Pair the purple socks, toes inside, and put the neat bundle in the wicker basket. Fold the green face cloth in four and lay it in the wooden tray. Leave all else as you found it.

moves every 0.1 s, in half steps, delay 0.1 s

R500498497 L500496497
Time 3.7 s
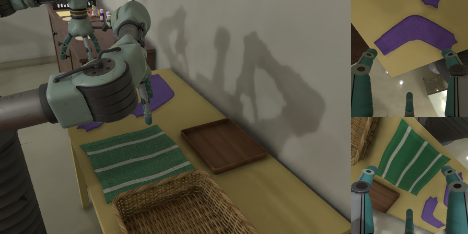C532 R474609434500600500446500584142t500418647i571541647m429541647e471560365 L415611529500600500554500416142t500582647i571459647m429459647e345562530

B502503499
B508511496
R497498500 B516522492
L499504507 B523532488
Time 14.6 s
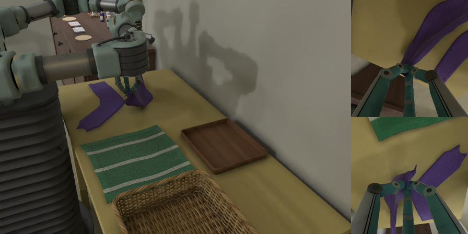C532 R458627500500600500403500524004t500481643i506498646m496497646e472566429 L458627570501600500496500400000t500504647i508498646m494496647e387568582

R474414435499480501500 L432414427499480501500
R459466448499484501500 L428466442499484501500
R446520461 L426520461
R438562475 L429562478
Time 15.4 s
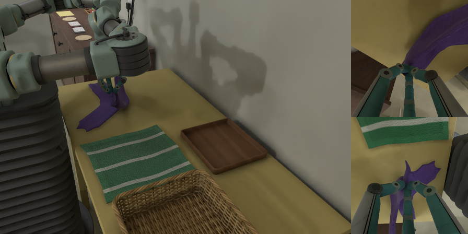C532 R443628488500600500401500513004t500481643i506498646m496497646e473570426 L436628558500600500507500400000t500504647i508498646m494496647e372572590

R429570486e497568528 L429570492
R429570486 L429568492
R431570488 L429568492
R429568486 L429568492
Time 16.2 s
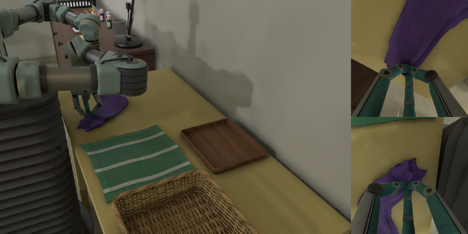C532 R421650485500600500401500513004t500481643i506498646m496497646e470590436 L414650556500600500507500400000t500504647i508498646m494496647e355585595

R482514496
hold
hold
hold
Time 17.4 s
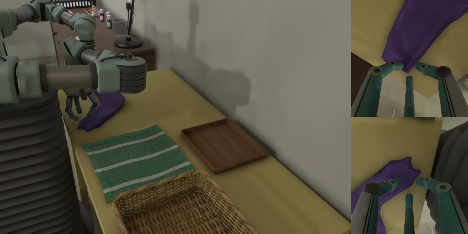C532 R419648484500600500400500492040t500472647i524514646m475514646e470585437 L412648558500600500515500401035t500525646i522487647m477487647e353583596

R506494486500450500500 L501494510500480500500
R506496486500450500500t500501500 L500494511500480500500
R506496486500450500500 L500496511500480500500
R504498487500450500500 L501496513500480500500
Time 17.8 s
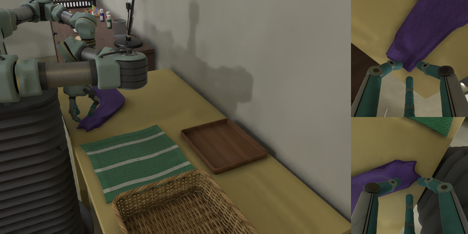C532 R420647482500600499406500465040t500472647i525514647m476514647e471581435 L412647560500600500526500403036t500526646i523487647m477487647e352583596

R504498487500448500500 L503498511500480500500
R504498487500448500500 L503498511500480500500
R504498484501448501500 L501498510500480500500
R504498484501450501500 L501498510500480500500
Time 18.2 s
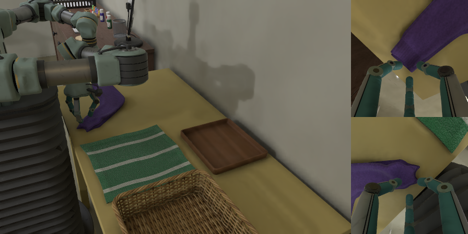C532 R421647480500600499420500440040t500472647i525514647m476514647e472578434 L413647562500600500537500407036t500526646i523487647m477487647e351584596

R506500486500450500500 L501500510500480500500
R504502487500450500500 L503502511500480500500
R504506487500450500500 L503504511503480500500
R504508487500450500500 L501508513503480500500
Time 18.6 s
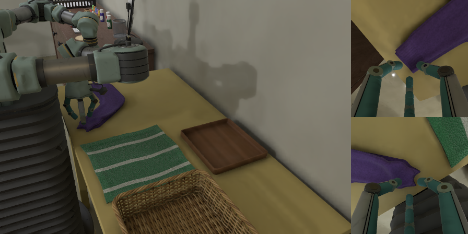C532 R421648478500600500440499420040t500472647i525514647m476514647e472576432 L413648564500600500547500412036t500526646i523487647m477487647e350584596

R504516487500454500500 L501516510501480499500
R503526489501460499500 L500524508500484500500
R501538490500472500500 L500536506500488500500
R500544494 L499542501
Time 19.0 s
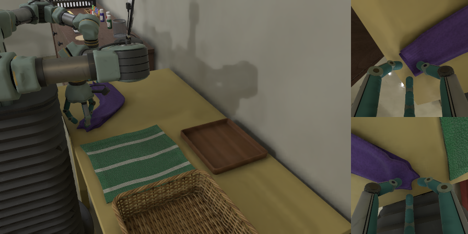C532 R422652477500600500460500408040t500472647i525514647m476514647e472576431 L413652566500600500555500417036t500526646i523487647m477487647e350586596

R500534497 L499534499
hold
R499510496500500500500t500498501 L499508499
hold
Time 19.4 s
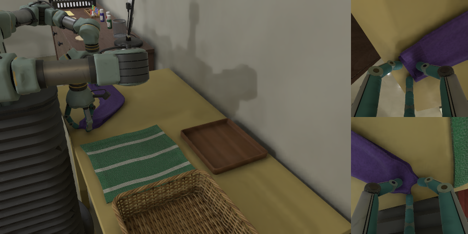C532 R422655477500600501463501407039t500474646i524514646m476514647e472578431 L413655566501600500556499417035t500525646i523487647m477487647e350588596

hold
Rt500497501 Lt500502502
Rt500503501i496498500m504497500 Lt500498501i495503500m504503500
hold
Rm504498500 Lt500500501i495503500m504502500
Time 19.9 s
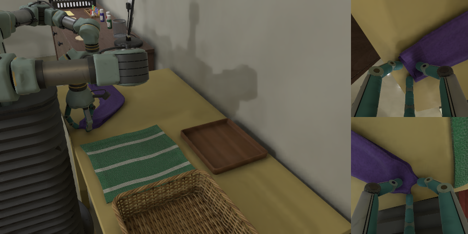C532 R422655477501600501463501407034t500475646i522513646m478512647e472578431 L414655566501600499556499417030t500523646i520489647m480489647e350588596

Rt500497500i496498500m505498500 Lt500502501i495503500m505502500
Ri496498500m505498500 Lt500503501i495503500m505502500
Rm505497500 Li495503500m505503500
Ri497498500m504497500 Li495503500m505503500
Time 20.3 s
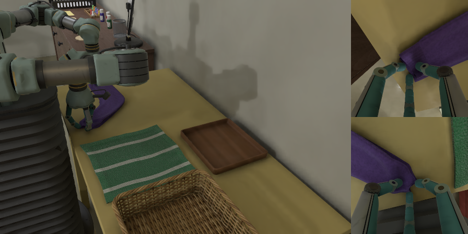C532 R422655477501600501463501407028t500474645i518511646m483510647e472578431 L414655566501600499556499417023t500524646i514492647m485491647e350588596

Rt500497501i497498500m504498500 Li495503500m505503500
Ri497498501m504498500 Li495503500m505503500
Ri497498501m504498500 Li494503499m505503499
Ri497498500m504498500 Li494503499m505503499
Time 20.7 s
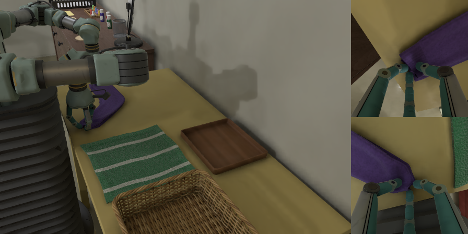C532 R422655477500600501463501407023t500473645i514508646m487507646e472578431 L414655566501600500556499417014t500524646i509495647m490494647e350588596

Ri496498500m504498500 Li495503500m505503500
Rm504497500 Li495503500
Ri497498500m504497500 Li495503500m505503500
Ri497498500m504497500 Li494503499m506503499
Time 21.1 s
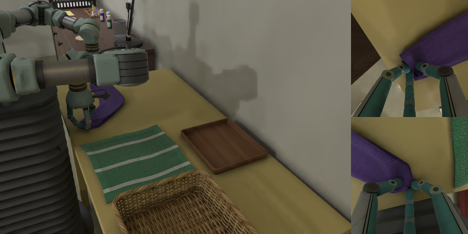C532 R422655477500600501463501407016t500473645i511506646m492505646e472578431 L414655566501600500556499417009t500524646i505498648m493497648e350588596

Rm504497500 Lm507503499
Ri497498500m504497500 Lt500493498i487507492m513506492
Ri497498501m504497500 Lt500484494i477512483m523512483
Ri497499501m504497500 Lt500478490i470516474m529515475
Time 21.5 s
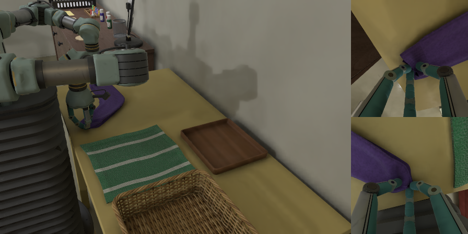C532 R422655477500600501463501407012t500473645i508504646m496503647e472578431 L413655566500600500556500417004t500519644i504502647m494501647e350588596

Rt500497501i496498500m503498500 Li470513476
Ri495498500m500500499 Lm529512477
hold
Rt500502500i494498497m507497497
Rt500510497i486493490m518491489
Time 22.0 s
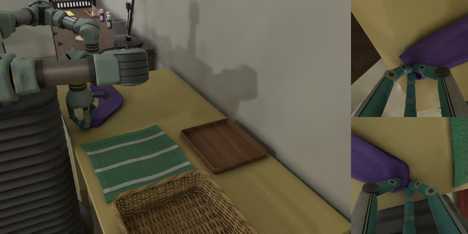C532 R422655476500600500463500407011t500471645i506502647m494501647e472578431 L414655566500600500556500417003t500518644i504502647m494502647e350588596

Rt500518493i477488481m527487480
Rt500519492i474487479m529486477
R501494507499498501500
R504472524500494500500
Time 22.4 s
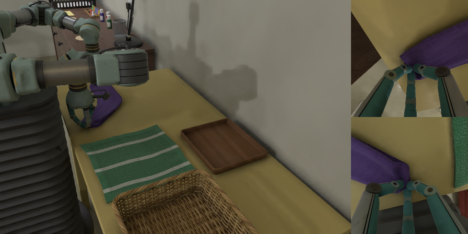C532 R422655477500600500463500407005t500480643i506497645m496497646e472578431 L414655566500600500556500417003t500518644i504502647m494502647e350588596

R509444548500488500500
R512414571500482500500
R515396585500478500500i473491481
R516392595500476500500
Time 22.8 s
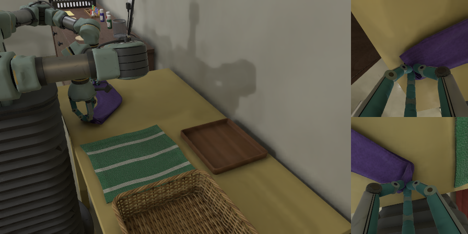C532 R424647484500600500469500405005t500480643i506497645m496496646e470569436 L414655566500600500556500417003t500518644i504502647m494502647e350588596

R516414600500474500500m529489478
R517452605500472500500i473491480
R516496600500474500500
R516532592500476500500t500513494m529489477
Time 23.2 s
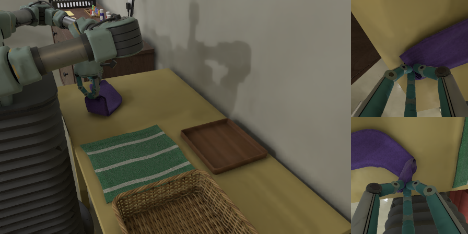C532 R427635501500600499484499401005t500480643i506497645m496496646e465561446 L414655566500600500556500417003t500518644i504502647m494502647e350588596

R513552583501478501500
R513564578503478500500
R512562571503480500500
R510556561501484499500
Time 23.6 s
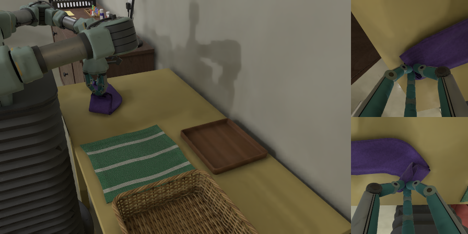C532 R430643515499600499496499400005t500480643i506497645m496496646e461568455 L414655566500600500556500417003t500518644i504502647m494502647e350588596

R507540544501488499500
R504522524
hold
hold
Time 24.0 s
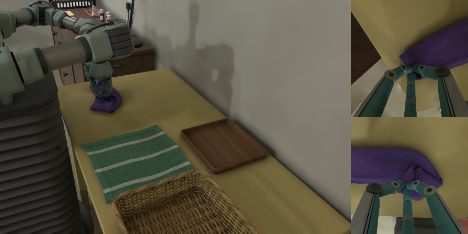C532 R431649522500600499502499400005t500480643i506497645m496496646e459571460 L414655566500600500556500417003t500518644i504502647m494502647e350588596

hold
R499492499i474489480m529488477
R499484499t500504500i484495491m518494489 L499502493500502500500
R499460499t500474509i521516508m480515507 L504486482500504500500
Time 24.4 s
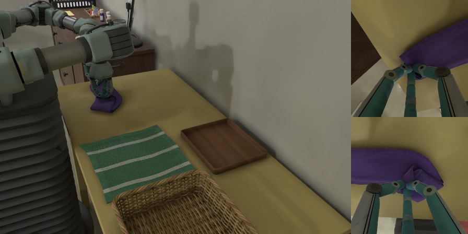C532 R431649522500600500503500400006t500479644i506496645m496496647e459571460 L414655566500600500556500417003t500518644i504502647m494502647e350588596

R501436493t500448506i554535506m446535506 L510466465500508500500
R510420473500496500500t500445501i561539502m437540502 L520434443500514500500
R520418446500492500500t500463495i548532494m452532495 L525410426500518500500
R532436414500486500500t500483495m474518491 L531394415500520500500
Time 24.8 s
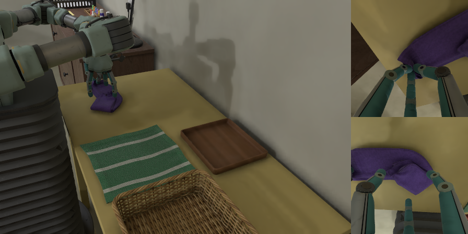C532 R432638519500600500504500400127t500424649i561533651m440533652e460563456 L416648559501600500551500414003t500518644i504502647m494502647e356585595

R539460389500480500500 L532392411501520501500
R545480375500478500500 L533398409501522501500
R547490370500476500500 L533410406501522501500
R549490368500476500500 L533444404500522500500
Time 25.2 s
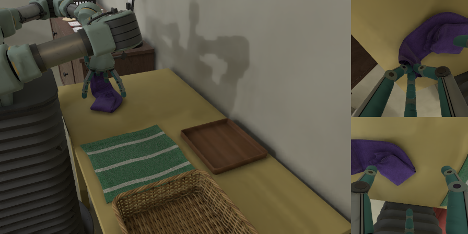C532 R439633501500600500515500401142t500417646i571541647m429541646e467558439 L421632545500600501541500409003t500518644i504502647m494502647e369577591

R547492367499476501500t500501500 L533482404500522500500
R546492371499476501500 L529520411499522501500e586526461
R543492377499478501500 L529544419499520501500e579542460
R536492398500482500500 L526556425499518501500e571546463
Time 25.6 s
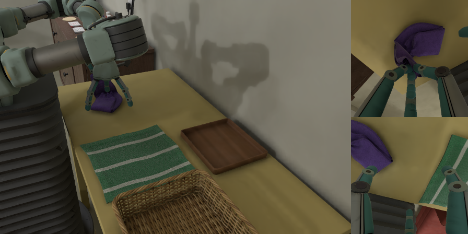C532 R446632480500600500528500404142t500418646i571541647m429541646e472556417 L426632531499600500529501404003t500518644i504502647m494502647e383578585

R526494422500486500500 L525562429499516499500
R515496453 L524562431499516499500
L524560433500516497500
L521552439500514500500
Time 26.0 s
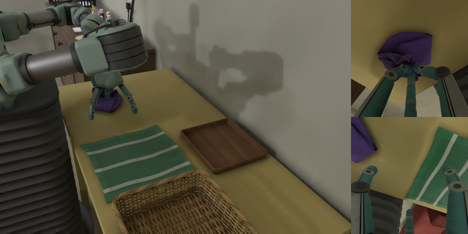C532 R450632470500600501534501406142t500418646i571541647m429541646e472556406 L430642519500600500521500402003t500517644i504502647m494502647e393584579

L517544449500512500500
R499498499 L510528467500508500500
hold
hold
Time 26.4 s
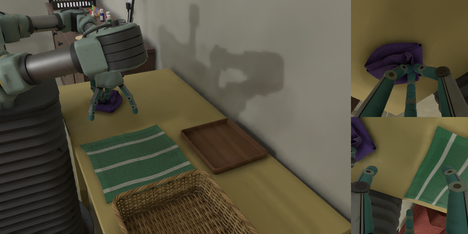C532 R450632470500600500534500406142t500418646i571541647m429541646e472556406 L432648513500600500515500401003t500517644i504502647m494502647e398588574

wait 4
R497498500 L499498501
hold
hold
hold
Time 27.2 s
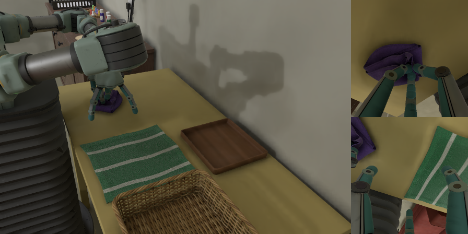C532 R450632470500600500534500406142t500418646i571541647m429541646e472556406 L432648513500600500515500401003t500517644i504502647m494502647e398588574

L497492500t500485493i472512477m528512478
L499482499t500490495i481507485m519507485
L497458500t500499500i501496496m500496496
L496434504t500506503i515487500m486488500
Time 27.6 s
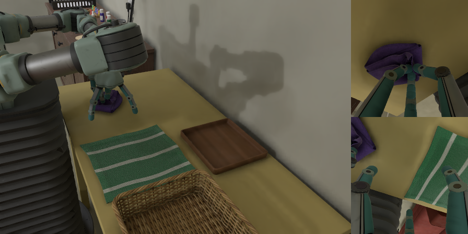C532 R450632470500600500534500406142t500418646i571541647m429541646e472556406 L432646513500600500515500401003t500517644i505501646m493501646e398587574

L485424530t500508503i518486500m484487500
R497498503499498499500 L469428560m486489502
R489500526499494499500 L454448592t500502501i508495501m494495501
R478502554499486499500 L444468611i502499501
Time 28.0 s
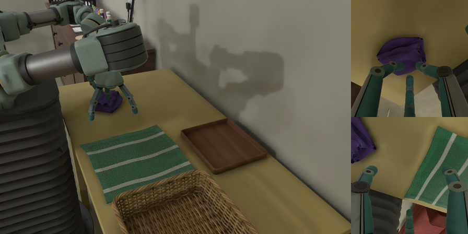C532 R450632471500600500535500406142t500418646i571541647m429541646e472555407 L429635521500600500515500401033t500524647i521488646m479488646e391579580

R465504589500478500500 L438484622
R455506613500472500500 L436490628
R451508629500468500500 L436492628
R447508633500468500500 L437492626
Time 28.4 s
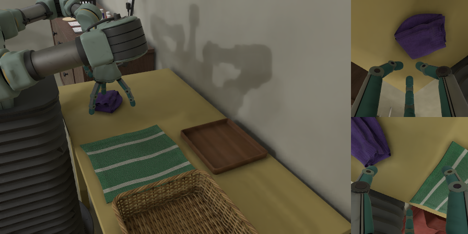C532 R444633487500600499547499412142t500418646i571541647m429541646e470556425 L420633541500600500515500401032t500524647i521488647m479488647e371576591

R447508636503466500500 L437492621
R447508633503468500500 L443490615
R450516628503468500500 L451492595
R454528615503472500500 L462494572
